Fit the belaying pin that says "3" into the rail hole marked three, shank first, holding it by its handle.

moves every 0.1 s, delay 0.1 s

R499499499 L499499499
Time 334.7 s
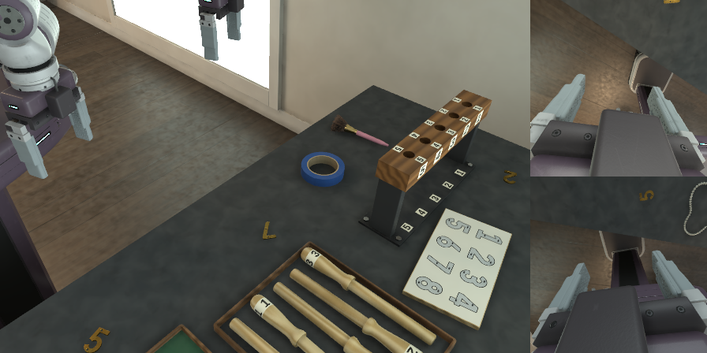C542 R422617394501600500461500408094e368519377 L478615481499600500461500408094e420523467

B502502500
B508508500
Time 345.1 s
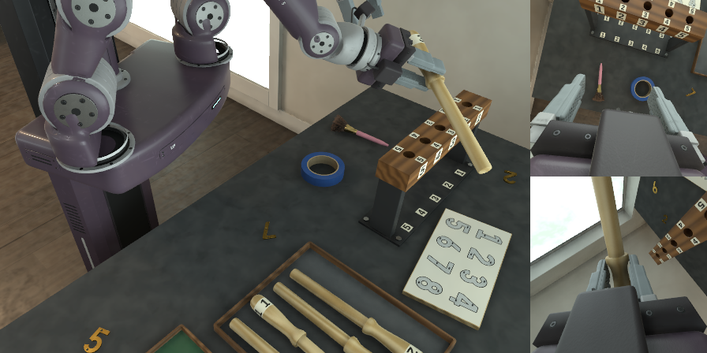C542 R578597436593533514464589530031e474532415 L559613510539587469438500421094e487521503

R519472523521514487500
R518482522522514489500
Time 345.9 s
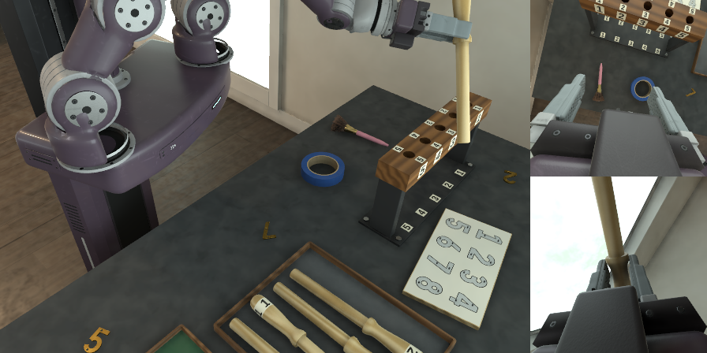C542 R592590453598516486505550587031e483545433 L559613510539587469438500421094e487521503

R511505516525514500500
R511505516525513499500
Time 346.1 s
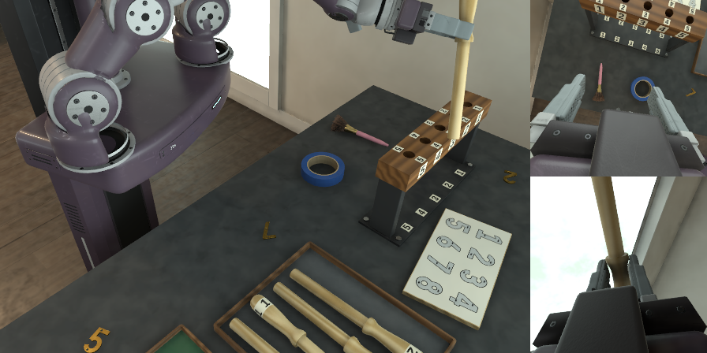C542 R595591456596520479514533593031e486550437 L559613510539587469438500421094e487521503

R509505514522511498500
R507504512518509498500
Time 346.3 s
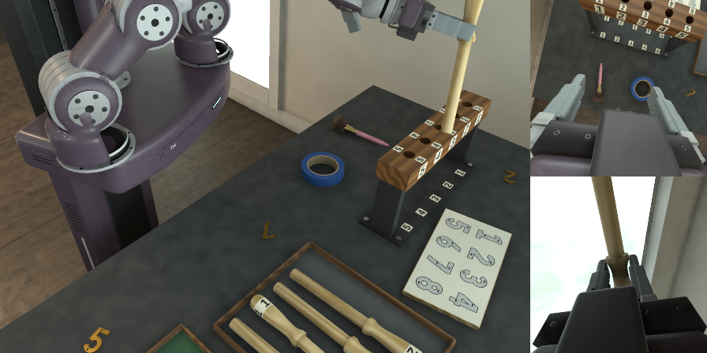C542 R597592460594523474522517596031e488554440 L559613511539587469438500421094e487521503

R505503509514507498500
R503501506510505498500
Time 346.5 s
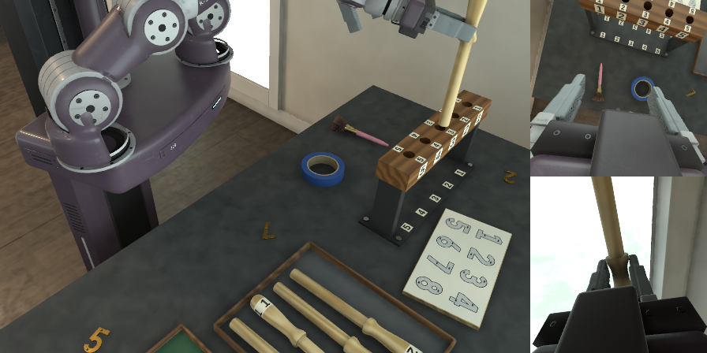C542 R598593461593525472526509596031e489556442 L559613511539587469438500421094e487521503

R501500503506503498500
R500499501503502499500
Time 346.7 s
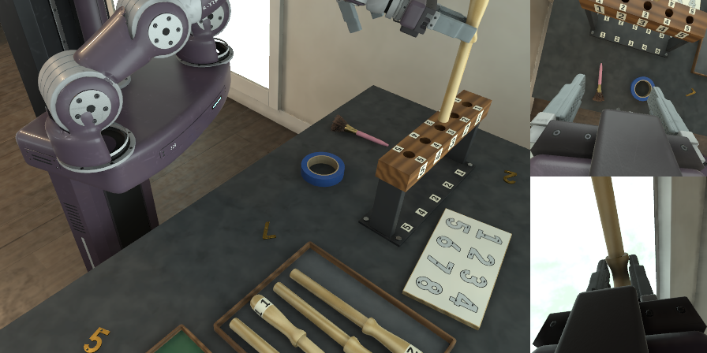C542 R599594463592526471530501595031e490560443 L559613510539587469438500421094e487521503

hold
hold
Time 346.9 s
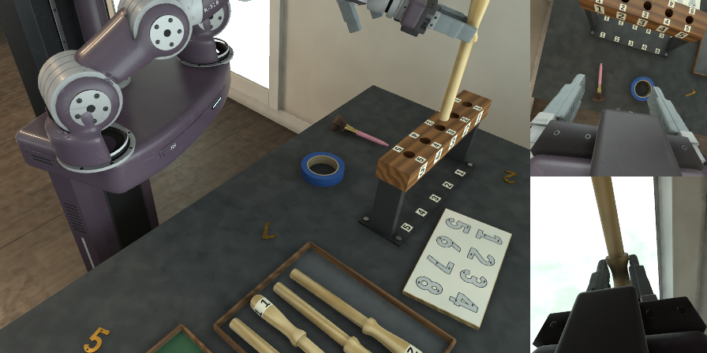C542 R600594463592526470531500595031e490561444 L559613510539587469438500421094e487521503

R498499500
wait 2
R498501500502500499500
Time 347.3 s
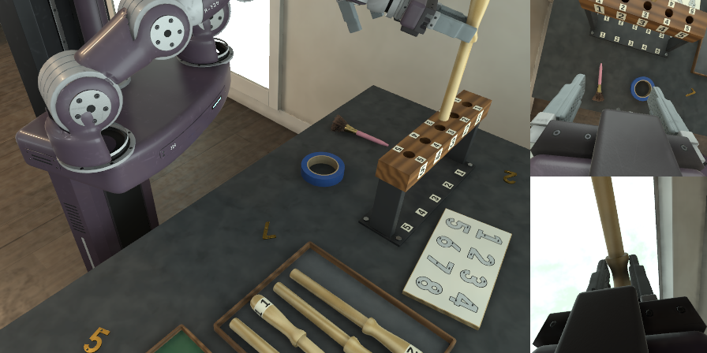C542 R600594463592526470531500595031e490561444 L559613510539587469438500421094e487521503

R497504501503500498500
R497508501
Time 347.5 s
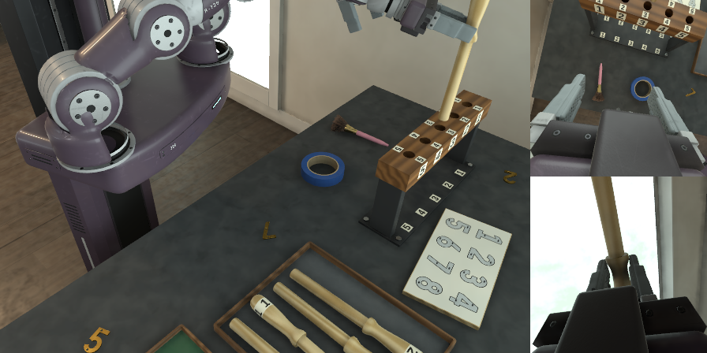C542 R600594463592526470531499595031e490561444 L559613510539587469438500421094e487521503

R497510500500500499500
R498510499
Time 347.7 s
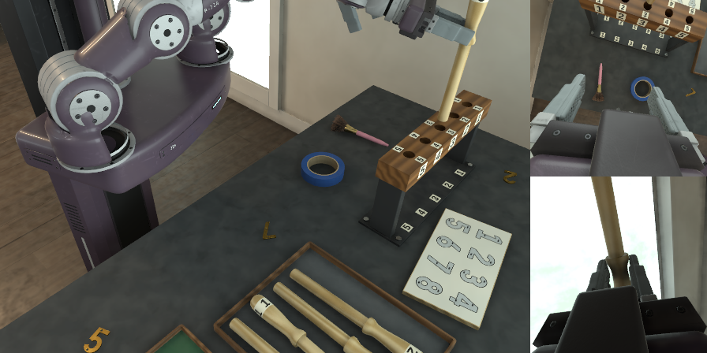C542 R599596463592525471531497595031e490561444 L559613510539587469438500421094e487521503

R498509499
R498509499
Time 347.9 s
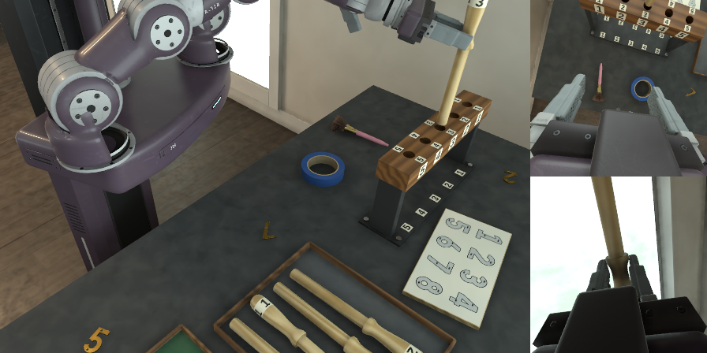C542 R599599464592525471531497595031e491563444 L559613510539587469438500421094e487521503

R498509499
R498512499
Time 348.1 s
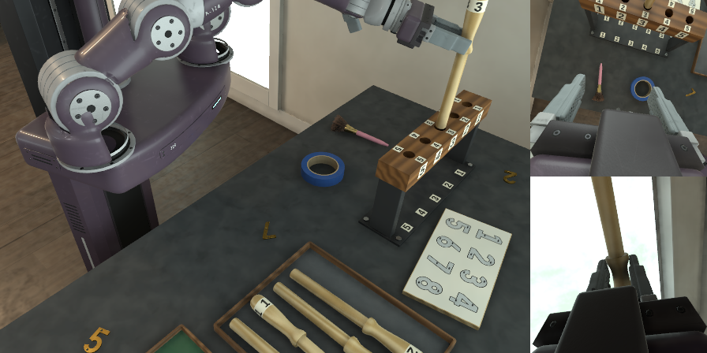C542 R599601463592525471531498595031e491564445 L559613510539587469438500421094e487521503

R498515499
R498521499
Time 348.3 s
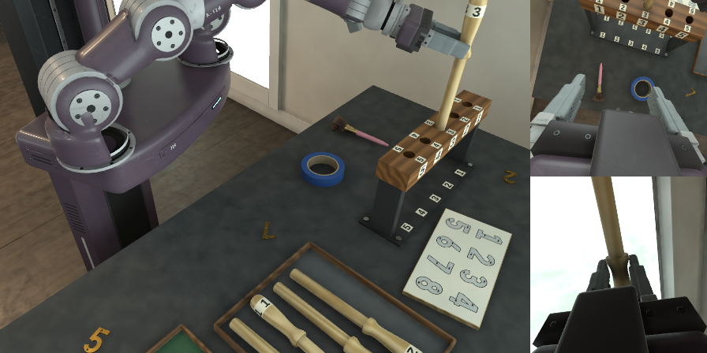C542 R599604463592525471531497595031e492565445 L559613510539587469438500421094e487521503

R498527499
R498531499
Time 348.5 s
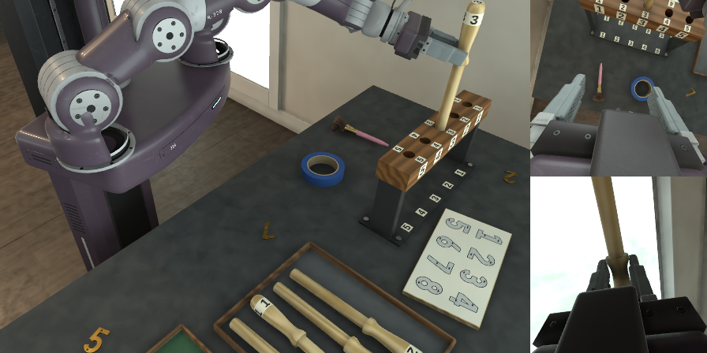C542 R599607463592525471531497595031e492567445 L559613510539587469438500421094e487521503

R498534499
R498535499
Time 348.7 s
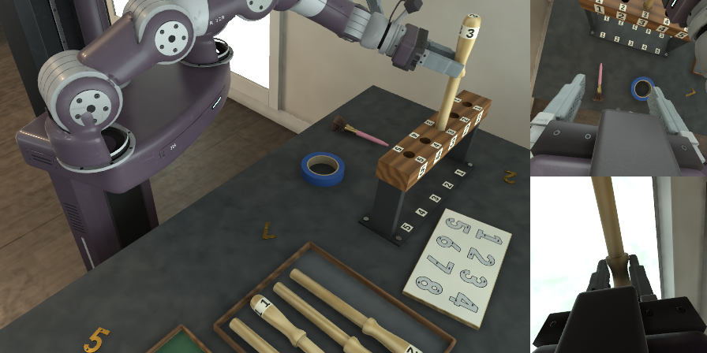C542 R599616463592525471531498595031e494573446 L559613510539587469438500421094e487521503

R498536499
R498537500
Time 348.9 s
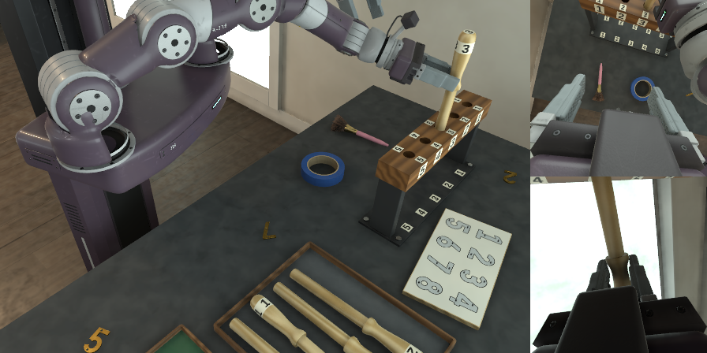C542 R599624463592525471531498595031e495579447 L559613510539587469438500421094e487521503

R498537500
R498533500
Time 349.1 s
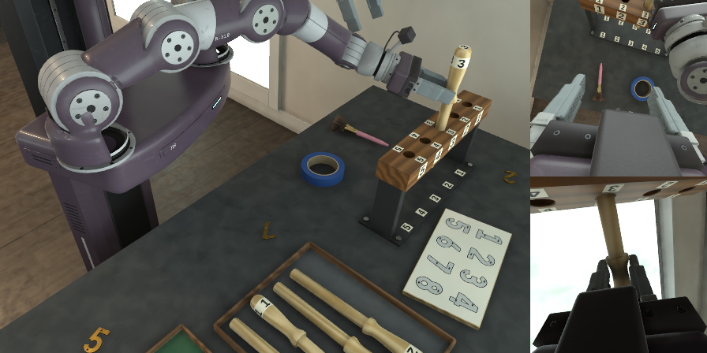C542 R599632463592525471531498595031e496585448 L559613510539587469438500421094e487521503

R498529499
R498522499
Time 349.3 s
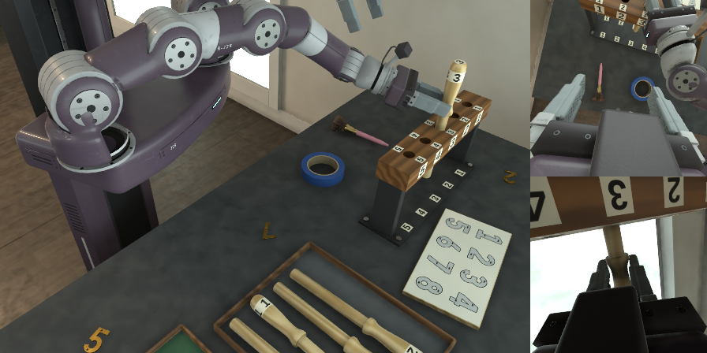C542 R599637463592525471531498595031e496588448 L559613510539587469438500421094e487521503

R498515499
R498508499
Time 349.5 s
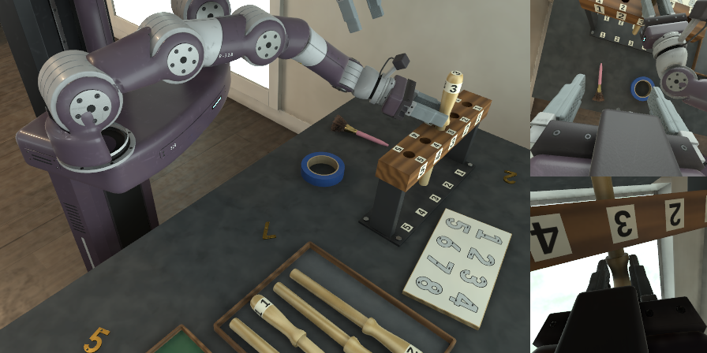C542 R599643463592525471531498595031e496592448 L559613510539587469438500421094e487521503

R499504500
R499502500
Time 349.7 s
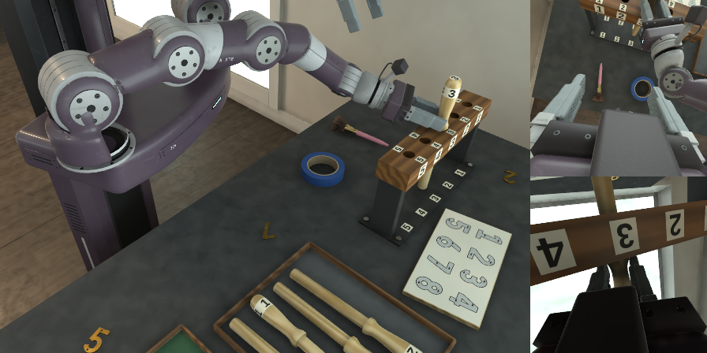C542 R599645463592525471531497595031e496595448 L559613510539587469438500421094e487521503

hold
hold
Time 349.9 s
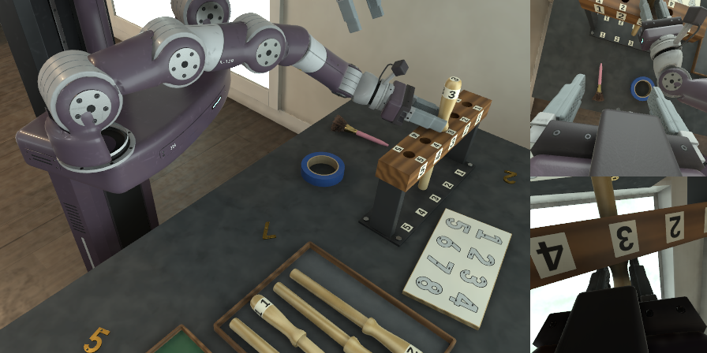C542 R599645463592525471531497595031e496595448 L559613510539587469438500421094e487521503

R498501499500500500529
hold
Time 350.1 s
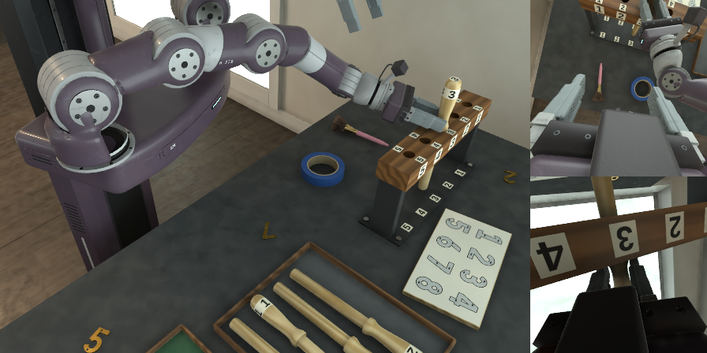C542 R599645463592525471531497595031e496595448 L559613510539587469438500421094e487521503

hold
R498498499
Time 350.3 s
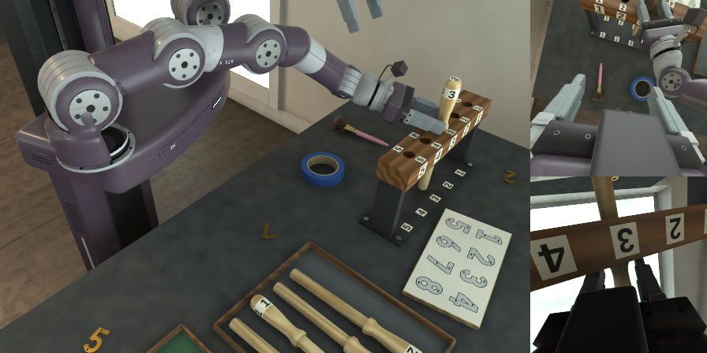C542 R599646464592524471531497595059e496596448 L559613510539587469438500421094e487521503

R492497501
R482494505
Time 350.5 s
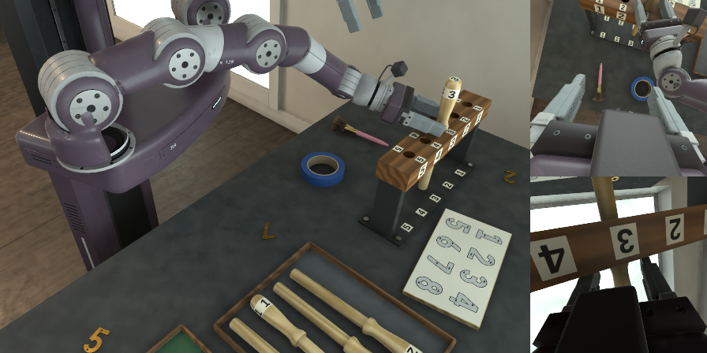C542 R599646463592525471531497595060e496594448 L559613510539587469438500421094e487521503

R472490508
R464485511
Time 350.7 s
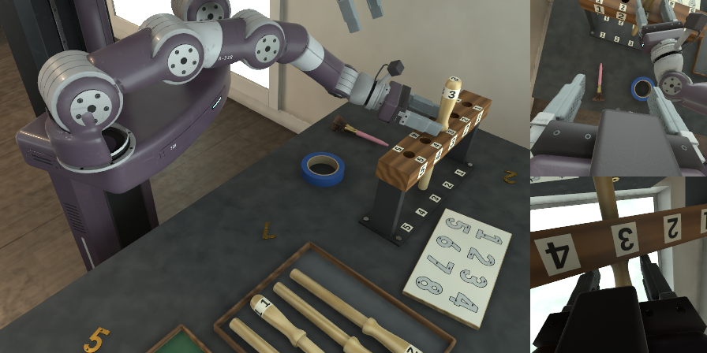C542 R595645465593525471530497595060e494589450 L559613510539587469438500421094e487521503

R461481511
R464477508
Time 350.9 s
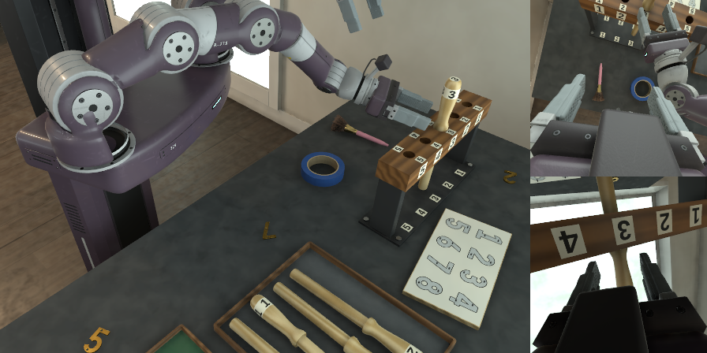C542 R589643467593525471530497595060e492585451 L559613510539587469438500421094e487521503

R470476505
R477478503e489472505 Le501501501
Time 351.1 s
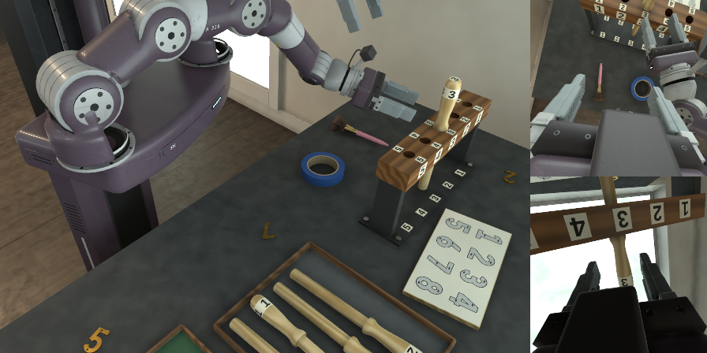C542 R580637469593525472530497595060e487575453 L559613511539587469438500421094e487521503

R486484501
R494491500
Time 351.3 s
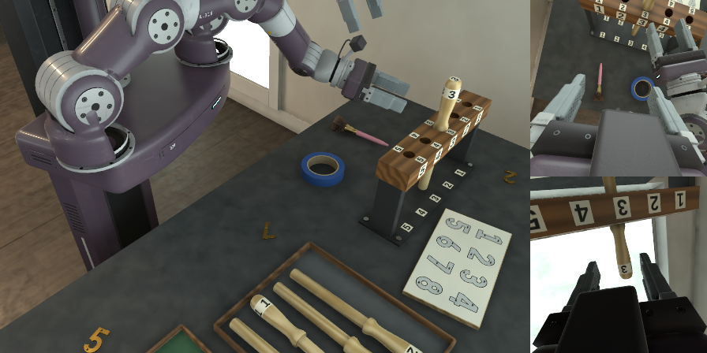C542 R576633470593525472530497595060e485570454 L559613510539587469438500421094e487521503

hold
hold
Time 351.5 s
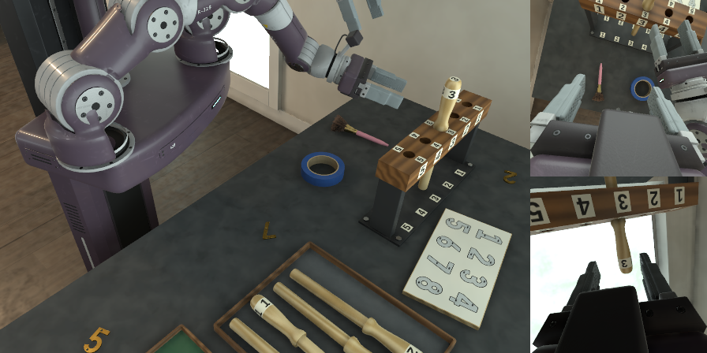C542 R575632470593525471530497595060e485569454 L559613510539587469438500421094e487521503

R498499499
R498499499
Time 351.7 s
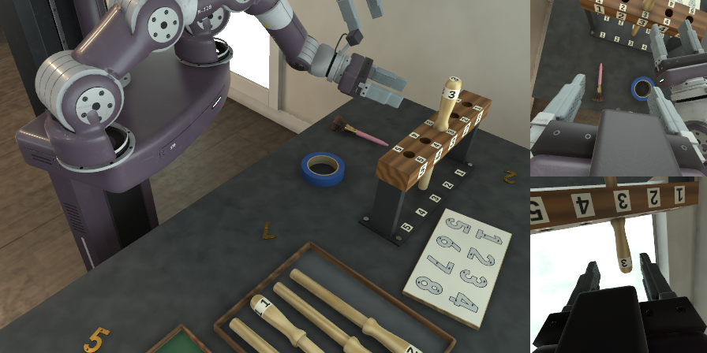C542 R575632470592525471531497595060e485569454 L559613510539587469438500421094e487521503

hold
hold
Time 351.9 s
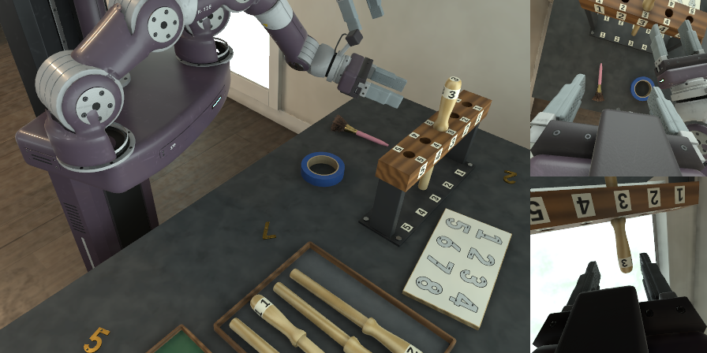C542 R575632470592525471531497595060e485569454 L559613510539587469438500421094e487521503

hold
hold
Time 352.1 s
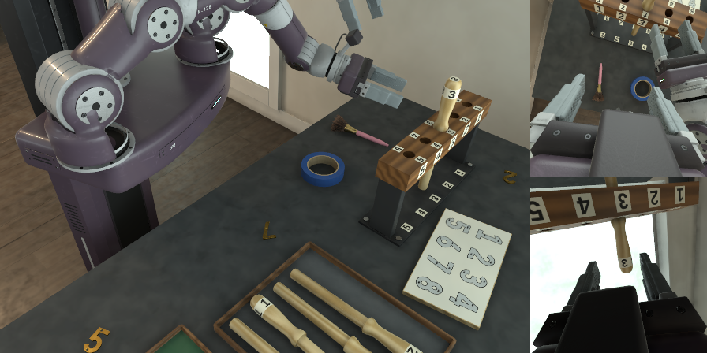C542 R575632470592525471531497595060e485569454 L559613510539587469438500421094e487521503

hold
hold
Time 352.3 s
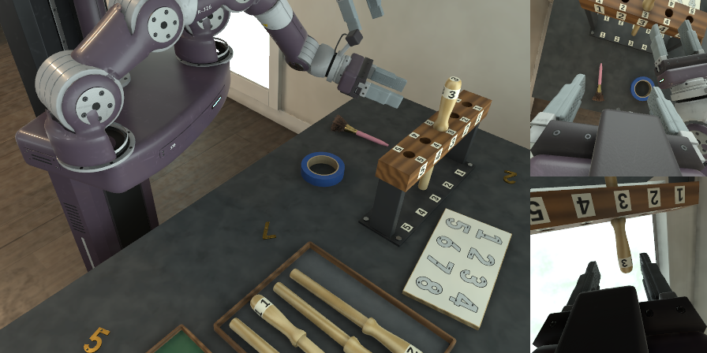C542 R575632470592525471531497595060e485569454 L559613510539587469438500421094e487521503

hold
hold
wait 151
done
